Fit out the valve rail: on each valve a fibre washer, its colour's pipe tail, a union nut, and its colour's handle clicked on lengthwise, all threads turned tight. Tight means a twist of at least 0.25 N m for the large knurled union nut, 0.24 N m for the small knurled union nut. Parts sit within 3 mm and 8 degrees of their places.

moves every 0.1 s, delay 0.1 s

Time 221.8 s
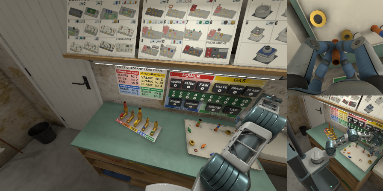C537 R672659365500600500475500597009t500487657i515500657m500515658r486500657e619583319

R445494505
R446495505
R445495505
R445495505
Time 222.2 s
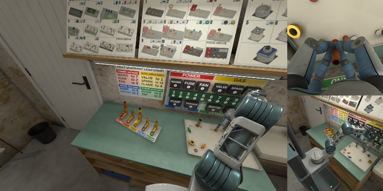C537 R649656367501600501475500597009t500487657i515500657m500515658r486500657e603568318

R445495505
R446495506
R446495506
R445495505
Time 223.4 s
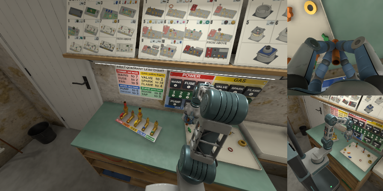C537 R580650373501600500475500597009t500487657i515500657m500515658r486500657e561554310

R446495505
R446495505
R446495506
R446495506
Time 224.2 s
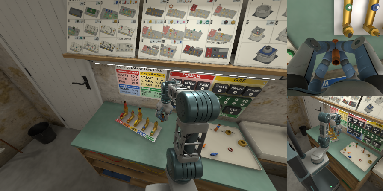C537 R534646377501600500475500597009t500487657i515500657m500515658r486500657e541554310

R446495505i486501492m501483491r513501492
R446495505i486501492m501483491r513501492
R446495506i486501492m501483491r513501493
R446496506i486501492m501483491r513501493
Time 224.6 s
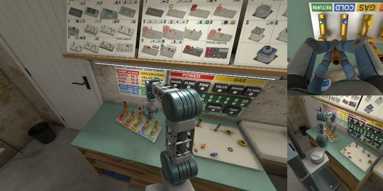C537 R513644379501600500475500597009t500487658i515500657m500515658r486500656e531555313

R446496507i486501492m501483491r513501493
R449495514i486501492m501483491r513501493
R454495524i486501492m501483491r513501493
R464496536i486501492m501483491r513501493
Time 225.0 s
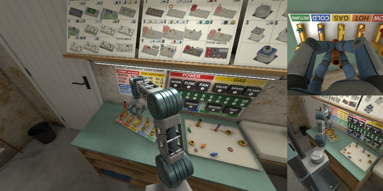C537 R488642384501600500475500597009t500487658i515500657m500515658r486500656e519559319

R474497545i486501492m501483491r513501493
R484501548i486501492m501483491r513501493
R491507544i486501492m501483491r513501493
R497513529i486501492m501483491r513501493
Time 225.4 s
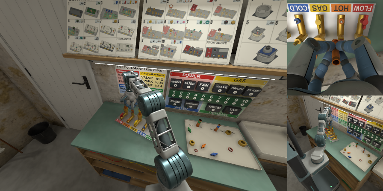C537 R478641401501600499475501597009t500487658i515500657m500515658r486500656e509573334

R500515514i486502492m501483491r513502493
R502509504i486502492m501483491r513502493
Ri486502493m501483491r513502493
R501500501i486502493m501483491r513502493
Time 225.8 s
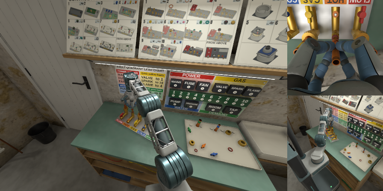C537 R477646406500600500475500597009t500487658i515500657m500515658r486500656e507583341

Ri486502492m501483491r513502493
Ri485502492m501483491r513502493
Ri485502492m501483491r513502493
R500504500i486502492m501483491r513502493
R500508500i486502492m501483491r513502493
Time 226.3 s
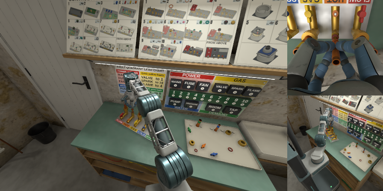C537 R477646407500600500475500597009t500487658i515500657m500515658r486500656e508582341

R500510500i485502492m501483491r513502493
R500510500i486502492m501483491r513502493
R500510500i486502492m501483491r513502493
R500510500i486502492m501483491r513502493
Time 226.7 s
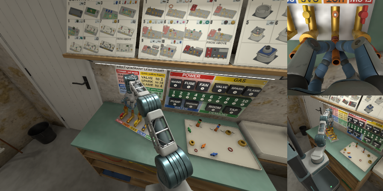C537 R477650407500600500475500597009t500487658i515500657m500515658r486500656e508583342

R501506500i485502492m501483491r513502493
Ri485502492m501482491r513502493
R500500500i486502492m501483491r513502493
Ri486502492m501483491r513502493
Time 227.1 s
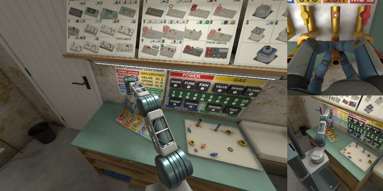C537 R477653407500600500475500597009t500487658i515500657m500515658r486500656e508583342

Rt500508496i489501494m501487493r510501495
Rt500503499i496501498m500495498r503500498
Rt500499500i501500500m500501500r499500500
Rt500497500i503500500m500503500r497500500
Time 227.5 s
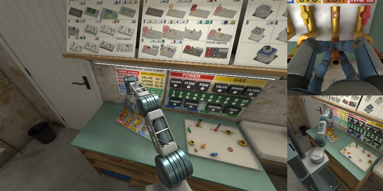C537 R477653407500600500475500597010t500486658i515500657m500515658r485500656e508583342

Rt500495500i505500500m500505500r495500500
Rt500490499i509500500m500508499r491500500
Rt500492500i506500501m500506500r494500501
Rt500496500i503500501m500503500
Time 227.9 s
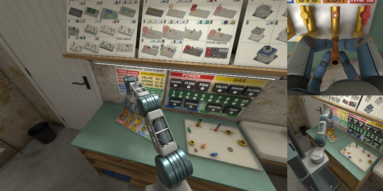C537 R477653407500600500475500597024t500479657i522500657m500522658r479500657e508583342

hold
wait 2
R500492500
R501482500t500495500i505500500m500505500r494500500
R504468498t500492500i508500500m500508500r492500500
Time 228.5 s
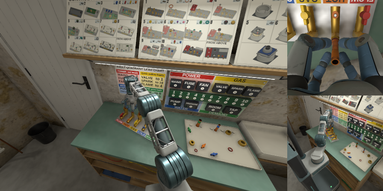C537 R477652407500600500475500597028t500477658i523500658m500523658r477500657e508583341

R509460495r492500500
R523469488500498500500
R538485479500497500500r498500500
R548495473499496500500e529460468
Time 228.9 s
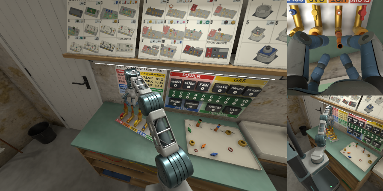C537 R482638405500600500474500596043t500469658i531500658m500531658r469500658e511577338

R550497472499496500500
R548499472499496500500
R550500472499496499500
R551500472499496499500
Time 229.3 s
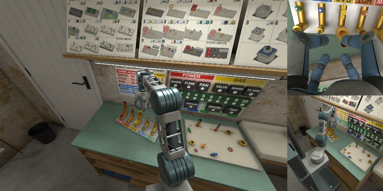C537 R502637393499600501468499595044t500469658i531500658m500531658r469500658e524562325

R549499472499496499500
R550499473499496500500
R551500473499496500500
R550500473499496500500
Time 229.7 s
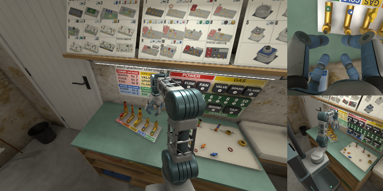C537 R523637382500600501462499593044t500469658i531500658m500531658r469500658e535555312

R549499472499496499500
R549499472499496499500
R550500473499496499500
R550500473499497500500
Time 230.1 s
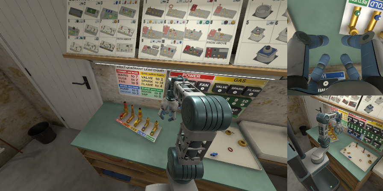C537 R544637371500600500457499590044t500469658i531500658m500531658r469500658e544552301

R549501473500497500500
R549505473500496500500
R548510474499496499500
R545519475499496499500
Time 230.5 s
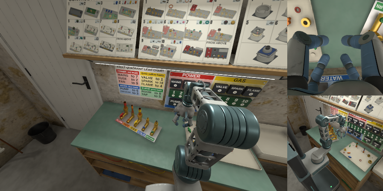C537 R563637361499600501453499588044t500469658i531500658m500531658r469500658e551552291

R541528477499497499500e511500500
R534538481500498500500
R527545486500498500500
R518548490
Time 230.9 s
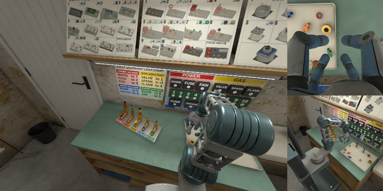C537 R583649350499600500448500585044t500469658i531500658m500531658r469500658e557552291

R511547494500499499500
R504538497
R501526499
R500513500
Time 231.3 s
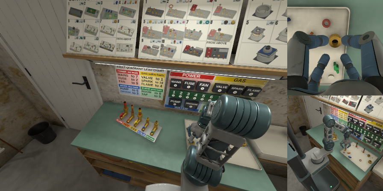C537 R589668347499600500446500584044t500469658i531500658m500531658r469500658e565553301

hold
hold
hold
R500501500t500503499i496500499m500496499r503500499
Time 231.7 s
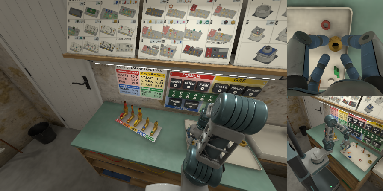C537 R589671347500600500446500584044t500469658i531500658m500531658r469500658e566553303

Rt500506498i490500497m500490497r509500497
R500501500t500502499i496500499m500496499r503500499
Rt500500501i501500501m500501501r500500501
R499501501t500498501i504500501m500504501
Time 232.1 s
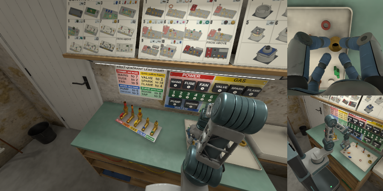C537 R589672347500600500446500584034t500472656i525500656m500525656r474500656e566553303

hold
R500501500
R500501500
R500503500
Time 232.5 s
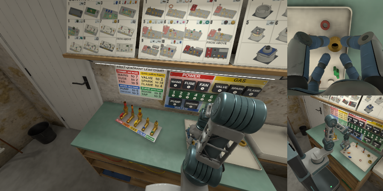C537 R588672347500600500446500584039t500471657i529500657m500529657r471500658e566553304

R500508500
R500512500
R500513500
R500510500
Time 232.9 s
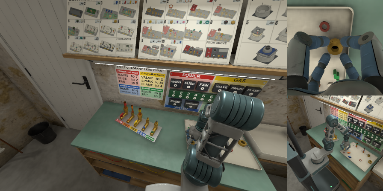C537 R588676347500600500446500584039t500471657i529500657m500529657r471500658e568554306

hold
R500501499
hold
Rt500505500i496500500m500496500r505500500
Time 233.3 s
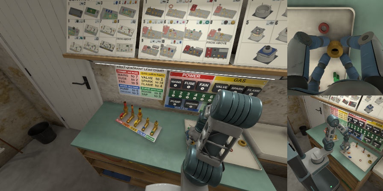C537 R588678347500600500446500584039t500471657i529500657m500529657r471500658e569555309

hold
Rt500505500i496500500m500496500r506500500
Ri496500500m500496500r506500500
Rt500501500i499500500m500499500r502500499
Rt500506497i491500496m500491496r510500495
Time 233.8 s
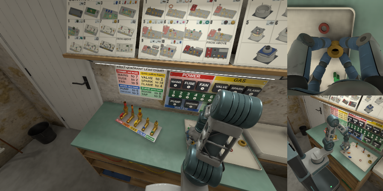C537 R588678347500600500446500584032t500475658i525500658m500525658r475500659e569554309

Rt500512495i483500492m500483492r518500491
Rt500515492i477500488m500477488r524500487
Rt500514493i478500489r522500488
Rt500510496i485500493m500485493r516500492
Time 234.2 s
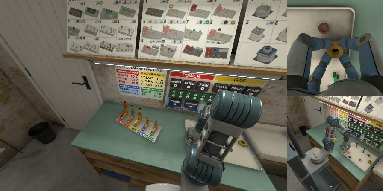C537 R588678347500600500446500584028t500477657i524500657m500524657r477500657e569554309

Rt500509496r515500493
hold
hold
R500492501
R499482501
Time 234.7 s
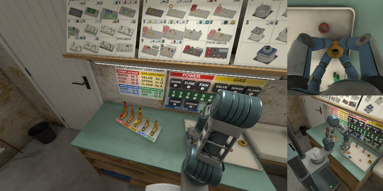C537 R588678347500600500446500584028t500477657i524500657m500524657r477500657e569555309

R495468502
R488459504500501500500t500510496i484500493r517500492
R476458509500502500500t500511495i482500491m500482491r519500491
R464464514499503500500t500513494i480500490m500480490r521500489
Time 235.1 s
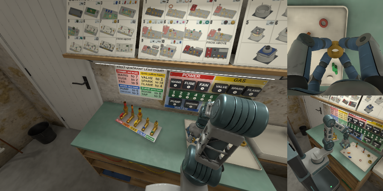C537 R586666348500600501447500585028t500477657i524500657m500524657r477500657e562552299

R455475518499504500500i479500489m500479489r522500489
R450484520499505500500
R448488520500505501500
R447490520500504501500
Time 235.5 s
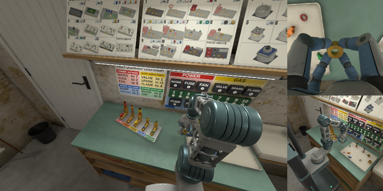C537 R569654354501600500452500588028t500477657i524500657m500524657r477500657e552552294

R447490520500504501500
R448490520500504500500
R448490520500504500500
R448490520500504501500
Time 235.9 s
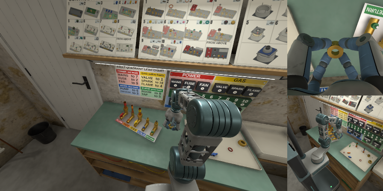C537 R546650363501600500458500591028t500477657i524500657m500524657r477500657e544552298

R448490520500505501500
R449490520501505500500
R448491520501504500500
R448491520500504501500
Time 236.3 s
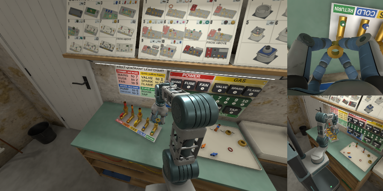C537 R524645371501600500464501593028t500477657i524500657m500524657r477500657e535553305

R449490520500504501500
R449490521501504501500
R449490523501504500500
R452490527501504500500
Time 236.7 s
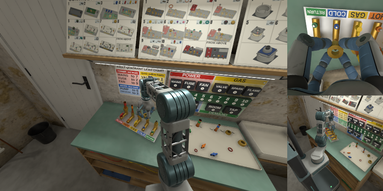C537 R505642378500600499469501595028t500477657i524500657m500524657r477500657e525556314

R458491534500503501500
R465491540500502501500
R474493541
R481494538
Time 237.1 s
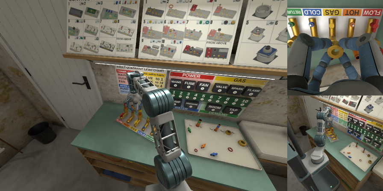C537 R484637393500600499475501597028t500477657i524500657m500524657r477500657e513566328

R488498532
R494506522
R497509513
Rt500511495i482499491m500482491r519499490
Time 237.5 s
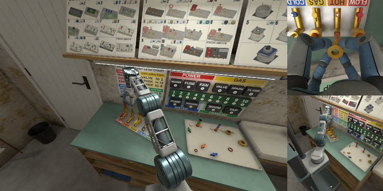C537 R477637405501600499475501597028t500477657i524500657m500524657r477500657e507582341

Rt500509496i486499493m500486493r515499493
R501500500501500500500
hold
hold
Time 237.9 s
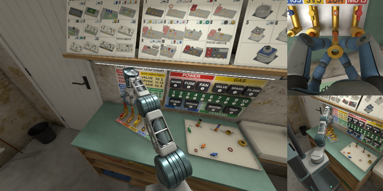C537 R477638407500600500475500597028t500477657i524500657m500524657r477500657e507584342

hold
R500504500
R500508500500500500500
R500510500
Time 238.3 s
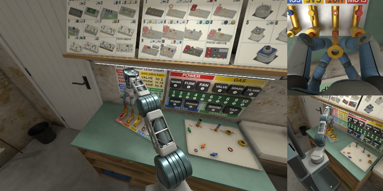C537 R477639407500600500475500597028t500477657i524500656m500524657r477500657e507583342

R500510499
R500509500
R500508500
R500505500
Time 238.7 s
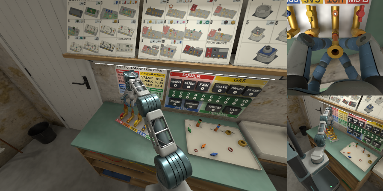C537 R477644407500600500475500597028t500477657i524500656m500524657r477500657e507583341

hold
hold
R500506500
R500514500
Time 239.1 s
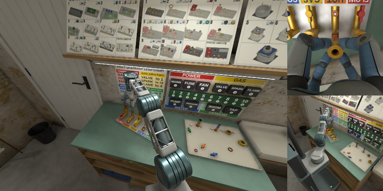C537 R477645407500600500475500597028t500477657i524500656m500524657r477500657e507582341

R500523500
R500528500
R501526500i484499493m500484493r517499492
R501521500t500511496i482499492m500482492r519499491
